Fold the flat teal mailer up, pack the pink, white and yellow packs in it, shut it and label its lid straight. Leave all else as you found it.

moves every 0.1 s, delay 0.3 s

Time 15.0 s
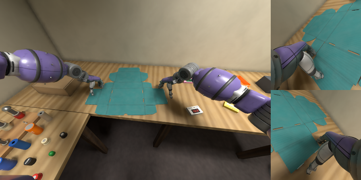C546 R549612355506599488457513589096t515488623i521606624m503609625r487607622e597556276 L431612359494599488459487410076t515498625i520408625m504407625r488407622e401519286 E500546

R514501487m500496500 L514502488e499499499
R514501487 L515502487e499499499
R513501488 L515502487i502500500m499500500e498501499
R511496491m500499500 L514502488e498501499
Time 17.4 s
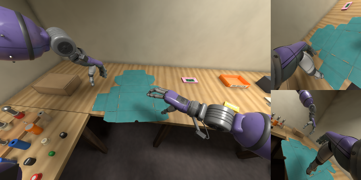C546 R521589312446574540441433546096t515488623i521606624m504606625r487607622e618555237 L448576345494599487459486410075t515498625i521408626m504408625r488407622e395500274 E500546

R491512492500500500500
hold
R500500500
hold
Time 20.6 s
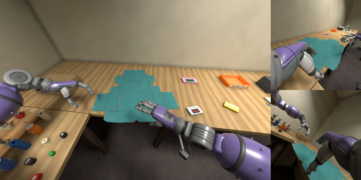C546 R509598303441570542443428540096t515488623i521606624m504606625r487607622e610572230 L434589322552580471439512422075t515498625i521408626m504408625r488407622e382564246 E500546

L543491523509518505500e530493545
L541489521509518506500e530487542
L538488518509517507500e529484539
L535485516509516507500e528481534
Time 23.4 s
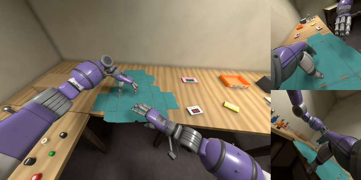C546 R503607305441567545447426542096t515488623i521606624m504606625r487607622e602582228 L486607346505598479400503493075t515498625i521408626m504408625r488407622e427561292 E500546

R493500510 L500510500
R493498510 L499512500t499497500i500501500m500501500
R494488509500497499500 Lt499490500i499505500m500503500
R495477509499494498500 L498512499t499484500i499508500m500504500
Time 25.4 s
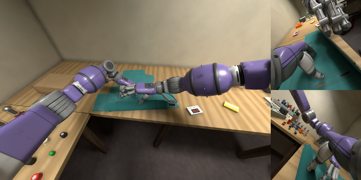C546 R492595327446584507416446498096t517494625i521606624m504606625r487607622e586526291 L486613347505598481400503493075t517499624i521409626m505410625r488407622e429564292 E500546

R502496498499500502500t493496498
R504489489495501507500t492495497
R506487484493505510500t494495498 Lt498497500i500501500
R506490482493510511500t495496498 Lt498492500i500503500m499500500
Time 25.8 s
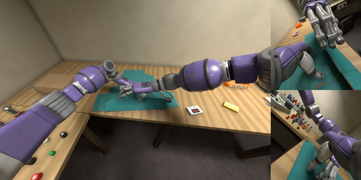C546 R492598330451586510413451495096t517494625i521606624m504606625r487607622e583525293 L486613347505598481400503493075t517499624i521409626m504410625r488407622e429564292 E500546

R505495484495514510500 L497504498t498490500i500504500m499501500e496499499
R505499485498517509500t498499499 L496494498t498492501i500502500e493496500
R506497486500516507500 L492483500t499495501i500499500m500501501e489493500
R508491485501515505500t501500500 L487472501t499504500i500497500r500502500
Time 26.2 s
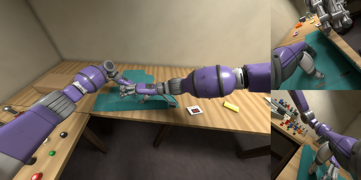C546 R493592322440579510422439511096t509489622i521606624m504606625r487607622e595531285 L486613347504598480400503493073t516498624i521412626m504408624r488407622e429563292 E500546

R509482486501510503500t502500501 L482469502t500506499i500496499m500498500r500501500
R509478488t503500501 L483473502t500505499
R505483494t503500501 L489485502i500499500m500499500r500499500
Rt504500500 L495494501
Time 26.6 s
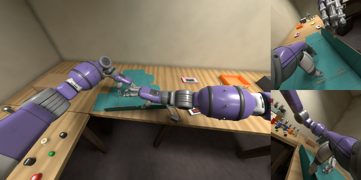C546 R496590317437575522429434525096t510488622i521606624m504606625r487607622e604543273 L482605347505598480400504493070t515495625i521410626m504409625r488408622e425561292 E500546

R500499499t503500500
hold
hold
hold
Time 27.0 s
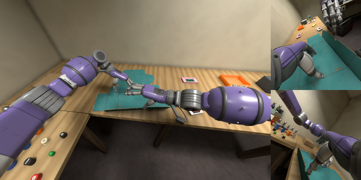C546 R498584315437574523430433526096t514487623i521606624m504606625r487607622e608543268 L478600347505598480400504493075t515498624i521408625m504408625r488408622e422558292 E500546

Ri501500500r500484501
Ri502500500m501500500r500456492
Ri502500500m502500500r502439465
Rr503455448
Ri501500500
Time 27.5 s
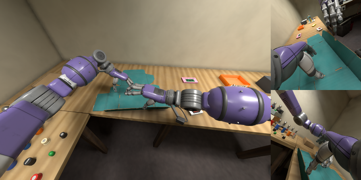C546 R498584315437574523430433526096t515488623i521606624m504606625r488602622e608543268 L478600347505598480400504493075t515498624i521408626m504408625r488408622e422558292 E500546

Rr501497482
Rr500499494
Rr500500496
Rr500501497
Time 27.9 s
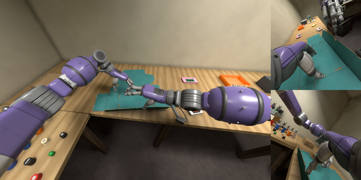C546 R498584315437574523430433526096t515488623i523606624m506606625r490540574e608543268 L478600347505598480400504493075t515498624i521408626m504408625r488408622e422558292 E500546

hold
Li500499500m500502500
Lt500504500i498495500m500514497r500509499
Lt500509500i496490500m501535481r500529490
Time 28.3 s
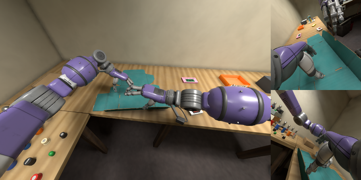C546 R498584315437574523430433526096t515488623i524606624m506606625r490540566e608543268 L478600347505598480400504493075t515498624i521408626m504408625r488408622e422558292 E500546

Lt500512499i495489498m502541463r501546468
Lt500509499i496493498m502529461r502540455
Lt500505499m501512471r502519459
hold
Lm500501494
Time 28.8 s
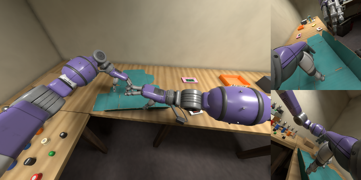C546 R498584315437574523430433526096t515488623i524606624m506606625r490540566e608543268 L478600347505598480400504493071t515507624i517398625m505444604r488441608e422558292 E500546

Lr500500497
hold
hold
hold
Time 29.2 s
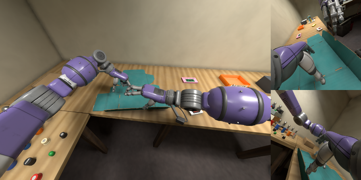C546 R498584315437574523430433526096t515488623i524606624m506606625r490540566e608543268 L478600347505598480400504493071t515512623i515396624m506456575r490460567e422558292 E500546

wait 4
R499501500498505499500t500510502i500492501m500495500 L498500505501498498500t500496501i500504501
R498502499496509497500t500516502i500487501m500490500 L495500510503495497500t500491501i500510501
R499504498495513495500t500516501i500486500m500488500 L492501513504493495500t500488501i500512500
R500504498494516495500t500511500i500488500m500488500 L491501516506492494500t500488499i500508498
R501504499493518495500t500510500i500488500m500488500 L490501518506491494500t500489494i500509490
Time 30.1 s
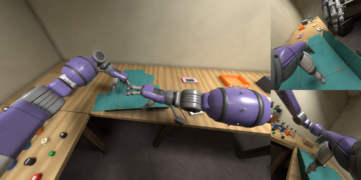C546 R497585315440576524431435532087t515497625i524597625m506601625r490540566e609548265 L477600349508598481401506490063t515507624i515402626m506456575r490460566e422558292 E500546

R501503500493518495500t500513500i500487500m500488500 L490501519506490494500t500489487i501511482
R500503500493518494500t500513500i500488500m500488500 L489501520506489493500t501489484i501510485
R500504500493518494500t500510500i500488500m500488500 L489502520506489493500t500493489i500503492
R499503500493518494500t500509500i500488500m500488500 L490501519506490493500t500495494i500503498
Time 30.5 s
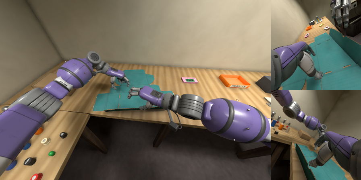C546 R498586314452583529436444553055t515512625i524580625m506585625r490540566e606565258 L474600356518598491403515479038t515491618i516419615m506456575r490460566e419560290 E500546

R499504500493517494500t500509500i500495500m500488500 L490501519506490493500t499498499i500502499m500500499
R499504501493518494500t500503500i500496500m500495500 L490501519507490493500t500494499i501506499m500500497r500500498
R499504502493517494500t500504500i500498500m500495500 L490502519507490494500t500499499i500501500m500500499r501500500
R499504501493518494500t500505498i500496499m500498499r500500499 L490502519506490494500i500499501m500500501r500500501
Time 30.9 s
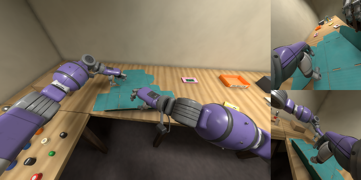C546 R498588314465588531446454571030t515524625i524567625m506571625r490540566e600572259 L471600364527596501409526468028t516483607i516424607m506456575r490460566e418562288 E500546

R499504499493518494500t500502500i500499500m500498500r500499500 L490502519506489493500r500500501
R500504498493518494500t500505498i500497499m500498499r500500499 L491501519506489493500t500501500
R500504497492517494500t501511497i499495499m500495498r500500497e469508517 L490501519507490493500
R500505498492517494500t500499500i500501500m501500500r500500501 L491502519507490493500
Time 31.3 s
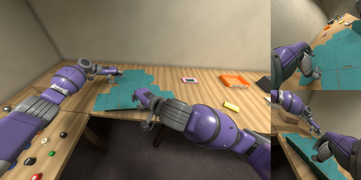C546 R499589315479593528463465586019t515530624i524564625m506565625r490540566e589579264 L467601372535593513417537459026t516481606i516425608m506456574r490460566e417564287 E500546

R500507501493517494500m500501501r500500501 L491505518506490494500
R500518504494514495500t499493502r500500502 L493515514504492495500
R500529508496510496500 L496523508503496497500
R500534510 L499524504
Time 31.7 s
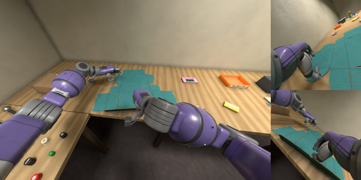C546 R499592314494598521486479597016t515532623i523563625m506564625r490540566e573585272 L463602382541586528429550450026t516482606i516425608m506456574r490460566e419568286 E500546

R499532509e504505492 L501519501
R500519506500500500500 L500510500
hold
R500500500
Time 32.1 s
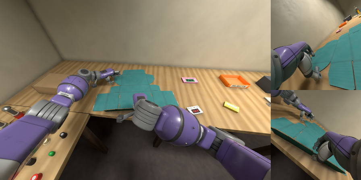C546 R499603317499598517494483598020t515529624i524564625m506564625r490540566e570587270 L462609384543584532433554449026t516482606i516425608m506456574r490460566e424569286 E500546

Rt500503500i500499500m500498500
Rt500505500i500497500m500496500
Rt500505500i500496500m500496500
Rt500505500i500496500m500495500
Rt500504500i500496500m500495500
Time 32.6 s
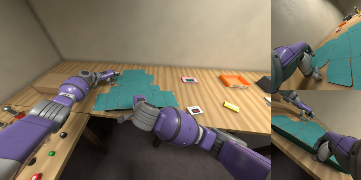C546 R499606317499598517494483598018t515531624i524564625m506563625r490540566e571587269 L462611384543585532433553449026t516482606i516425608m506456574r490460566e425569287 E500546

Rt500504500i500496500m500495500
Rt500504500i500496500m500495500
Rt500504500i500496500m500495500
Rt500500499i500496500m501500500
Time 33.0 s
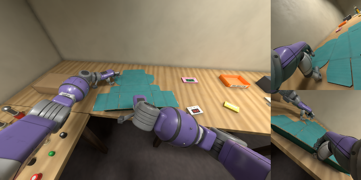C546 R499606317499598517494483598007t515536624i524559625m506558625r490540566e571587269 L462611384543585532432553449026t516482606i516425608m506456574r490460566e425569287 E500546

Rt500500499i500496500m500501499
Rt500506498i500499499m500497498
Rt501515496i499496498m499492497r500500498
Rt502522492i498493497m499490496r500500497
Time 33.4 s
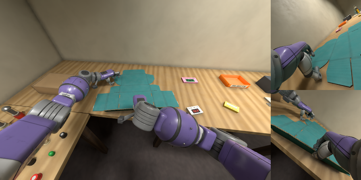C546 R499606317499598517494483598002t515538625i524555625m506554626r490540566e571587269 L462611384543585532432553449026t516482606i516425608m506456574r490460566e425569287 E500546

Rt503523491i497491496m499489495r500500497
Rr500500497
Rr500500497
Rr500500497
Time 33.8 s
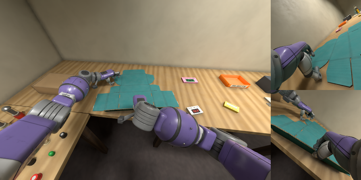C546 R499606317499598517494483598000t515540624i524554625m506553625r490540564e571587269 L462611384543585532432553449026t516482606i516425608m506456574r490460566e425569287 E500546

Rr500500497
hold
R500499500t502521491m499489494r500501497
R500489502498500500500 L501501501
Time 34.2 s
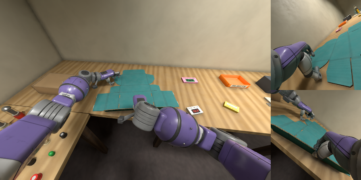C546 R499606317499598517494483598000t515540624i523553625m506553625r490540559e571587269 L462611384543585532432553449026t516482606i516425608m506456574r490460566e425569287 E500546

R500477504496500500500 L502502501
R499467507494500500500r500501499 L502502501
R499462508493500500500 L502503501
R499463509493500499500
R499469508494500499500m500488494r500501499e487483521 L502502501
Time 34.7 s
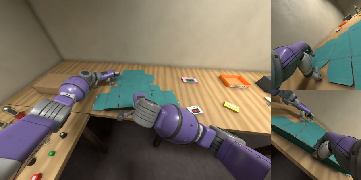C546 R499602318499599515494485599000t514540624i523553625m505553625r490541557e570586271 L462611384543585532432553449026t516482606i516425608m506456574r490460566e425569287 E500546

R500481505 L507501505
R500495501 L513501509
R501511497502501500500 L516500512t501500500
R501522494504501501500 L515500511e529470520
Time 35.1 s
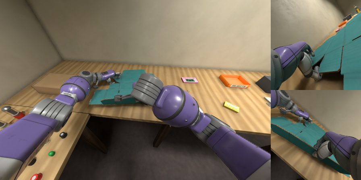C546 R499587321500600506494494600000t514540624i523553625m505553625r490542556e563580280 L463612384543585532433553449026t516482606i516425608m506456574r490460566e427569288 E500546

R501532492506500501500 L512500506t502500500e523475515
R501537491507500500500 Lt500499500e511488506
R500536492506500500500 Lt501500500
R500531494505500500500 Lt500499500
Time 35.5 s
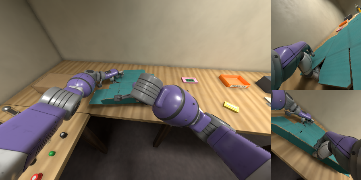C546 R499590320500600507495493600000t514540624i523553625m505553625r490543555e565582279 L468612388543584532433554449026t517482606i516425608m506456574r490460566e436560295 E500546

R500519497 Lt499500500
hold
R500502500500500500500
Lt499500500
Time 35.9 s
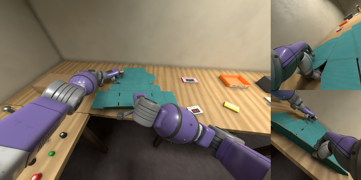C546 R499604318499599516494484599000t514540624i523554625m505553625r490543555e570587270 L470612389543585532432553449026t517482606i516425608m506456574r490460566e439557297 E500546

hold
Lt499500500
Rt501512496i500495498m500492496
Rt500502500i500499500m500499500
Rt500499500i500501500m500501500
Rt500499499i499502500m500502500
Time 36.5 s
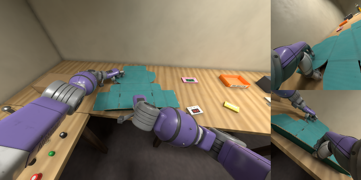C546 R499606317499599517494483598000t514540624i523554625m505553625r490543555e571588269 L469612389542585532433553449026t516482607i516425608m506456574r490460566e439557297 E500546

Rt500499499i500502500m500502500
Rt500499500i500503500m500503500
Rt500495500i500505500m500507500r500499503
Ri500504500m500506500r500499505 Lt499500500
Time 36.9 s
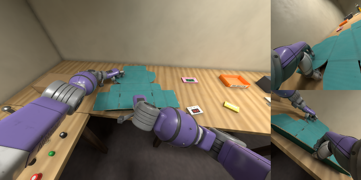C546 R499606317499599517494483598002t514537625i523555625m505554625r490543555e571588269 L469612389542585532433553449026t516482607i516425608m506456574r490460566e439557297 E500546

Ri501503501r500499505
Rm501501500r500499506
R500496499t501496500i501505500m501504500r500499505
R500486495t501492500i500508500m500508500r500499504
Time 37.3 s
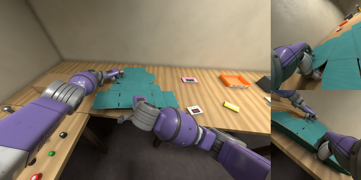C546 R499606317499599517494483598011t514534624i523560625m506561625r490542558e571588269 L469612389542585532432553449026t516482607i516425608m506456574r490460566e439557297 E500546

R500475492m500507500e497493509
R500469490e494492512
R500472492r500500501e493493511
R500484495500500500500 Le501499500
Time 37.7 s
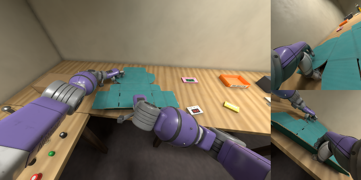C546 R499603317499599517494483598021t515529624i524565625m506565625r490540565e570588269 L469612389542585532432553449026t516482607i516425608m506456574r490460566e439557297 E500546

Lt501500500
hold
hold
Rt500499500i500501500
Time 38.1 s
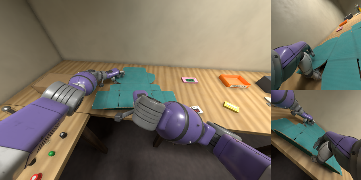C546 R499593313499598517494483598029t515525624i524569626m506569625r490540566e568585273 L469612389542585532433553449026t516482607i516425608m506456574r490460566e439558297 E500546

R500500500t500493502i500509502m500504501r500499503
Rt500481502i499522502m500515502r500497519
Rt500471500i498527500m499527501r498519545
Rt500472497i498523497m498525500r496553550
Ri498515497m498521498r498565531
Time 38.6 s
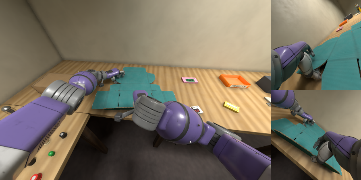C546 R499593313499599517494483598039t515520625i524575627m506572626r490539569e568585273 L469612389542585532432553449026t516482607i516425608m506456574r490460566e439557297 E500546

Rr500539510
Rt500497499r501517498 Lt501500499
Rr500508498
hold
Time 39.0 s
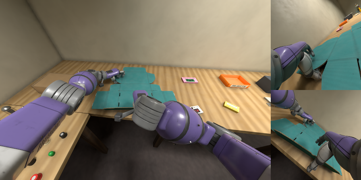C546 R499593313499599517494483598096t515491624i521603625m505600627r487586623e568585273 L469612389542585532432553449026t516482607i516425608m506456574r490460566e439557297 E500546

hold
hold
hold
R501499503501495499500t500506502i500499501m500499500r500498500
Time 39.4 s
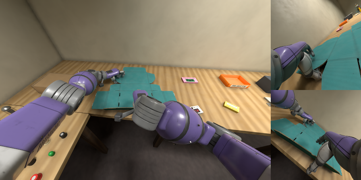C546 R499593313499599517494483598096t515488623i521604625m504606625r488606621e568585273 L469612389542585532432553449026t517482606i516425608m506456574r490460566e439557297 E500546

R501499506501490497500t500510502i500493501m500493500r500492500
R502498510502485496500t500509501i500488500m500488500r500487500
R502498511502482496500i500495500m500488500
R503497512503481496500t500503500i500497500m500495500
R502497512503481495500t499500500m500501500
